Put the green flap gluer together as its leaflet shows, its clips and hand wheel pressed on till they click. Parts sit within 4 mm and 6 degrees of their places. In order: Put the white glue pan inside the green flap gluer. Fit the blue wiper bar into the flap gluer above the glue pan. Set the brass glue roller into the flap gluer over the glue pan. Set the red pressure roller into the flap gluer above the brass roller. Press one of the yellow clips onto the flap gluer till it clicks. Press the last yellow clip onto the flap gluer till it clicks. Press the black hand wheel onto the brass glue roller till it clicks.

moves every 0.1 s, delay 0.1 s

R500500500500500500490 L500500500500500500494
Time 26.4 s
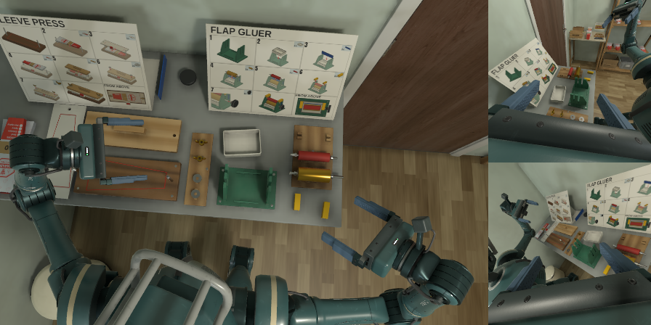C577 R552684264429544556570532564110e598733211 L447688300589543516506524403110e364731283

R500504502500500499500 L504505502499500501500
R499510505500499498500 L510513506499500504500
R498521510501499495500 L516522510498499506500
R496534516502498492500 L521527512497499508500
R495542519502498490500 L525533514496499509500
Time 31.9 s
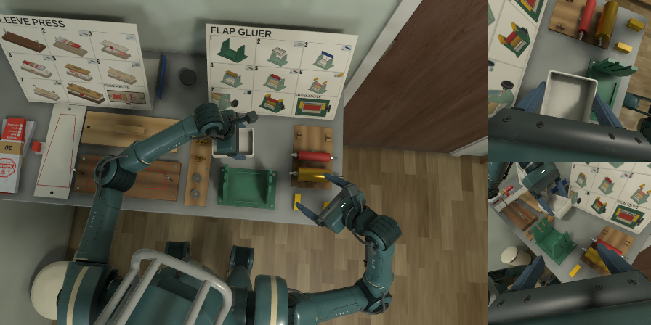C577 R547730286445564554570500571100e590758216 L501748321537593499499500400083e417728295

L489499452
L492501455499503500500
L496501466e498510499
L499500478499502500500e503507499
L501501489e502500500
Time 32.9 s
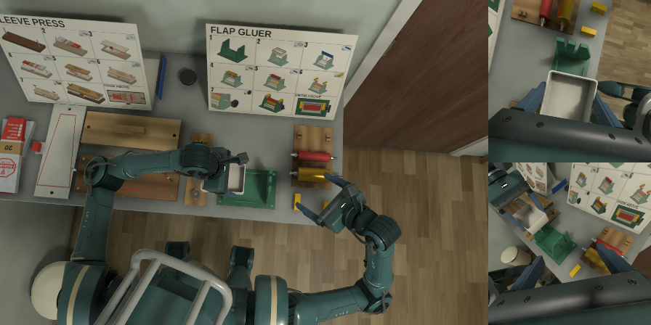C577 R547730286445564554570500571100e590758216 L495745295537593496491500400083e409732296

hold
hold
L506501500
L514503499
L522504498
L527504498501500500500
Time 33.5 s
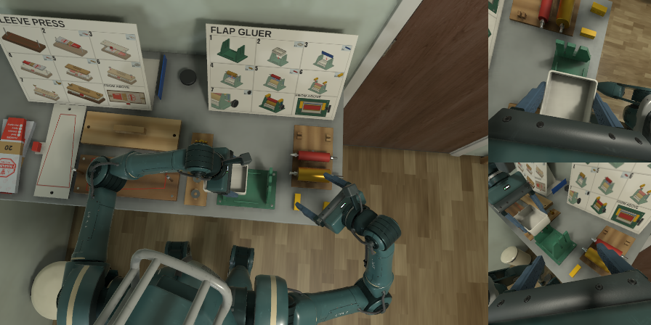C577 R547730286445564554570500571100e590758216 L498746295537593496491499400083e412732295

L528504498
L527504498
L518506498
L509508499
L503508500500500499500
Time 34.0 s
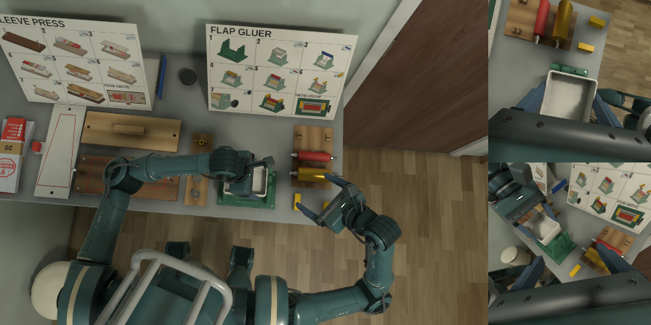C577 R547730286445564554570500571100e590758216 L511749293536593497491500400083e423730294

L501509500
L499515500
L499521500
L500524500
L500525500e498518497
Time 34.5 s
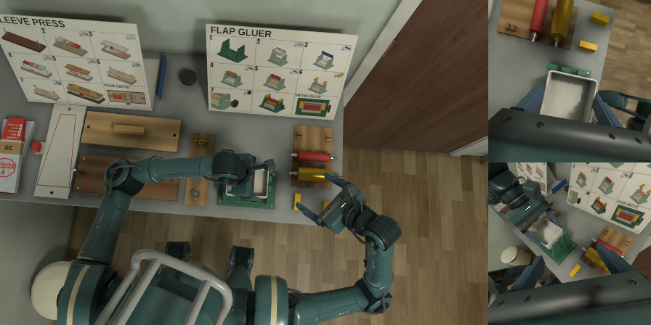C577 R547730286445564554570500571100e590758216 L512757293537593497491500400083e422734294

L500526500e497518497
L500525500
L499524500
L499522500
L500516500
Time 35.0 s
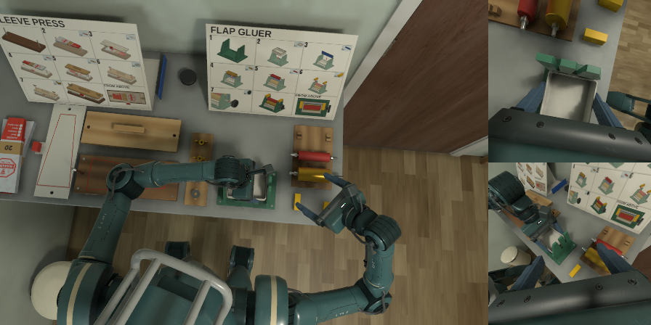C577 R547730286445564554570500571100e590758216 L512770293537593497491500400083e420743292

L500509500
L500504500
hold
hold
L500500500500500500500
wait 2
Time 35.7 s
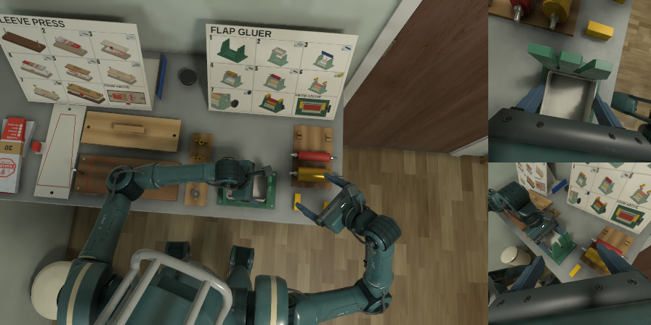C577 R547730286445564554570500571100e590758216 L512774293538593496491499400083e419745292

hold
L500500500500500500515
hold
hold
hold
hold
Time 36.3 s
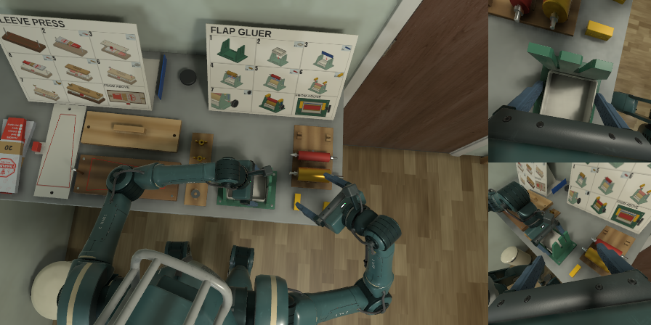C577 R547730286445564554570500571100e590758216 L512774293538593496491500400098e419745292

hold
L500494500501500500500
L500486500
L500475499
L500467500
L500464501
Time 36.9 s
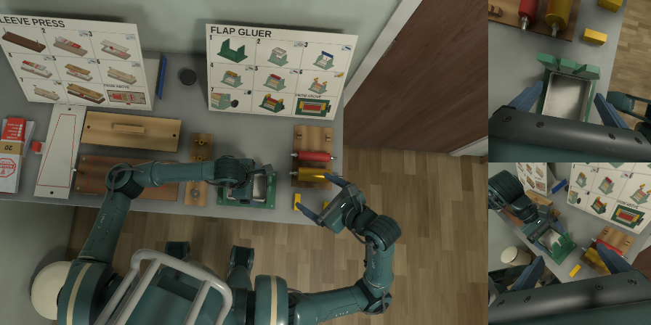C577 R547730286445564554570500571100e590758216 L512767293538593497491500400098e420741293

L498464503500499500460
L492471511502494500460
L485481521504490500460
L478490529506486500460
L475497533507483500460
